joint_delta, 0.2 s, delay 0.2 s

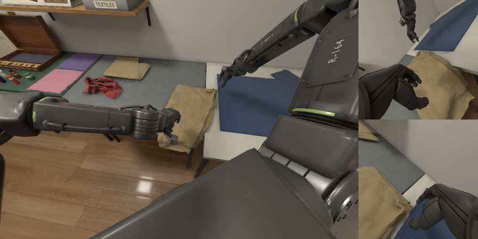R joints -33 142 -20 103 0 -4 164, 507 -477 120, 6 12 -99, 90 -44 1, 25, tips 13 13 105, 13 64 106, 5 37 63, -8 33 56, -18 32 51. L joints 99 11 -107 123 44 -54 78, 366 -129 122, 7 -9 -99, -59 80 -12, 34, tips 13 -16 104, 18 -63 105, 3 -63 105, -10 -63 102, -23 -65 92. Torso joints 616. Base. Head -26 54. Camera 119 -33 535, 52 -25 -82, -44 -90 0

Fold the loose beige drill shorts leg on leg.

R415557545481914435188498t500502500i499500500m500500500r500501499l500500499 L467357525369562478468501t500500500i500500500m500500500r500500500l500500500 B500500500
